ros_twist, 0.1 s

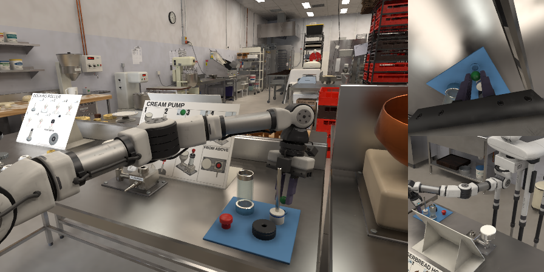R 833 -225 51, -22 2 -98, -10 -100 0, 20. Camera 219 -473 405, 73 63 -27, 65 -76 -3

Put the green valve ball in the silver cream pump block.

twist: {linear: {x: 0.004, y: 0.002, z: 0.039}, angular: {x: 0.00, y: 0.00, z: 0.00}}
gripper: {position: 0.014}
